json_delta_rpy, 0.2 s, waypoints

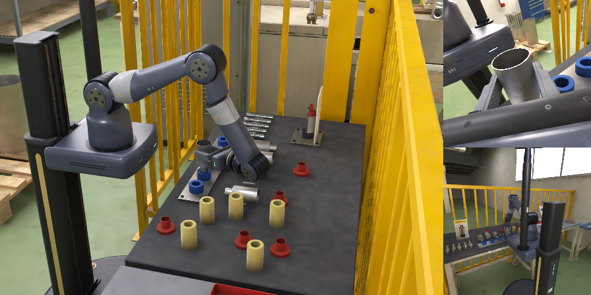R 363 60 115, -86 50 -13, 50 87 0, 48. Base. Camera 813 -1412 908, -23 86 -45, 97 26 0

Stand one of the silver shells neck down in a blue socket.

{"arm": {"position": {"x": -0.3, "y": -0.1, "z": -15.3}, "grip": 0.35}, "base": {"forward": 0.2, "left": -0.2, "turn_left": 0.0}}
